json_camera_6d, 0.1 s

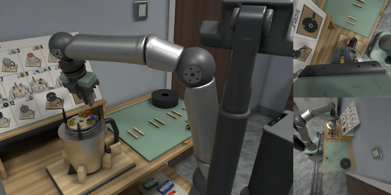R -200 12 790, 14 69 71, 92 17 -35, 11. Base. Camera 620, 0 -89 -45
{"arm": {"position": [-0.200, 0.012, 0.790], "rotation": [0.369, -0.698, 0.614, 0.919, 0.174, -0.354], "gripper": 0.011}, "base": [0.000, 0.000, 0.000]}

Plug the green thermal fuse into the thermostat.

{"arm": {"position": [-0.231, 0.025, 0.745], "rotation": [0.172, -0.796, 0.580, 0.981, 0.085, -0.175], "gripper": 0.000}, "base": [0.000, 0.000, 0.000]}
